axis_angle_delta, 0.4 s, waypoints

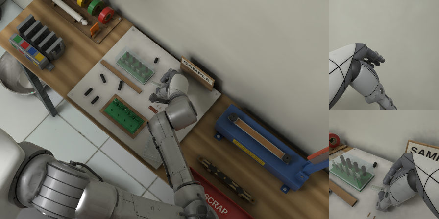R 557 -236 8, -1 53 -85, 100 1 0, 9, tips 17 33 122, 18 68 124, 7 47 80, -11 43 71. L 442 54 699, 36 -89 -28, -91 -26 -33, 104, tips 9 10 133, 25 -112 135, 7 -113 135, -11 -113 131. Camera -13 -516 1665, 29 13 -95, 44 -90 1

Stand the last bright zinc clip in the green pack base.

right position: 0.0 0.1 -0.6; rotation: -0.41 -0.82 -0.40 0.1; gripper: 0.6; thumb: 0.0 0.3 0.0; index: 0.0 -0.4 -0.1; middle: 0.0 0.0 0.0; ring: 0.0 0.0 0.0
left position: 0.0 0.0 0.0; rotation: -0.36 -0.93 0.02 0.1
